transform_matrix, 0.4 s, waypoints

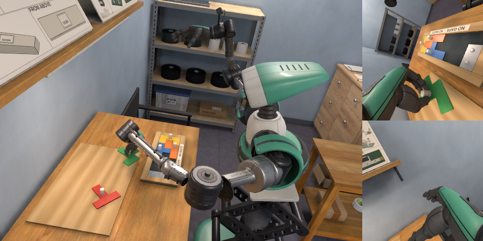R 457 -292 1324, 67 56 -49, 69 -72 11, 96, tips 15 -12 123, 21 106 124, 4 106 125, -13 107 122, -28 104 102. L 590 81 955, 39 -17 -91, 39 92 -1, 9, tips 14 -32 124, 24 -57 125, 6 -56 125, -10 -42 58, -22 -41 52. Base. Camera 370 979 1684, 3 -85 -52, -99 -10 12
right matrix: 0.293 0.687 0.665 0.457 0.408 -0.719 0.563 -0.292 0.865 0.107 -0.491 1.324; gripper: 0.096; thumb: 0.015 -0.012 0.123; index: 0.021 0.106 0.124; middle: 0.004 0.106 0.125; ring: -0.013 0.107 0.122; little: -0.028 0.104 0.102
left matrix: -0.837 0.388 0.386 0.590 0.349 0.921 -0.171 0.081 -0.422 -0.008 -0.906 0.955; gripper: 0.009; thumb: 0.014 -0.032 0.124; index: 0.024 -0.057 0.125; middle: 0.006 -0.056 0.125; ring: -0.010 -0.042 0.058; little: -0.022 -0.041 0.052
base: 0.000 0.000 0.000

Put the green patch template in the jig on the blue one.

right matrix: 0.296 0.686 0.665 0.457 0.408 -0.720 0.561 -0.291 0.864 0.105 -0.493 1.324
left matrix: -0.570 0.788 0.234 0.522 0.721 0.616 -0.318 0.053 -0.395 -0.012 -0.919 0.955; gripper: 0.000; thumb: 0.015 -0.040 0.122; index: 0.023 -0.052 0.124; middle: 0.006 -0.054 0.124; ring: -0.010 -0.043 0.056; little: -0.022 -0.042 0.051
